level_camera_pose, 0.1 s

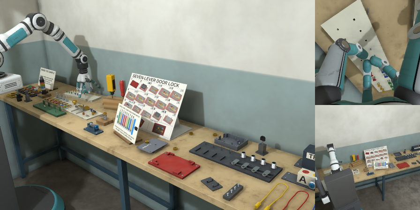R -547 705 2201, 0 100 0, -89 0 45, 8, tips 0 -12 133, 113 -37 129, 7 10 133, -8 9 133, -112 -36 130. Base. Camera 750, -2 35 94, 100 5 0
R363676800500600500411500545008t500500500i500500500m500500500r500500500l500500500 B500500500

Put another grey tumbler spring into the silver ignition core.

R363677800500600500411500546008l497499497
